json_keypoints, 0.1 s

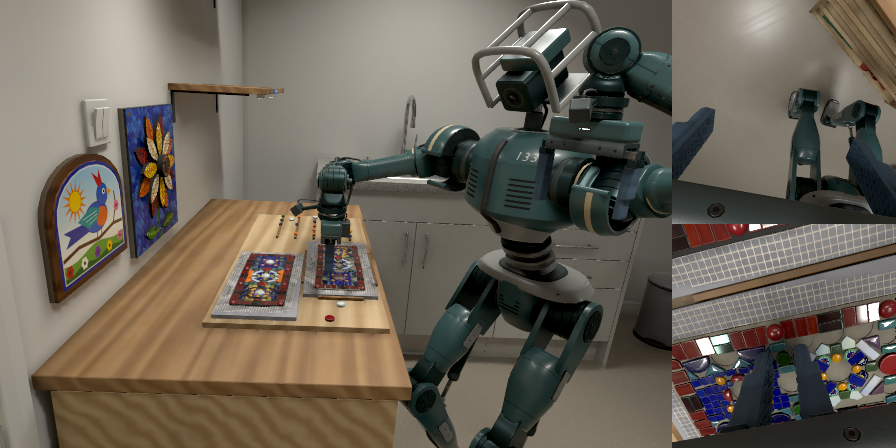R 444 -204 39, 0 0 -100, -53 -85 0, 17. L 329 292 307, 0 0 -100, 0 -100 0, 110. Base. Camera 995 629 449, -54 -79 -29, -84 55 5
{"right": {"points": [444.0, -203.8, 158.8, 453.4, -188.2, 38.8, 434.0, -219.2, 38.8]}, "left": {"points": [329.3, 292.2, 427.2, 329.4, 227.1, 307.3, 329.3, 357.1, 307.2]}, "base": [0.0, 0.0, 0.000]}

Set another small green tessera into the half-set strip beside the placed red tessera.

{"right": {"points": [444.0, -203.8, 161.8, 455.8, -184.4, 41.8, 431.5, -223.0, 41.8]}, "left": {"points": [329.4, 292.0, 427.0, 329.4, 226.9, 307.1, 329.4, 356.9, 307.0]}}
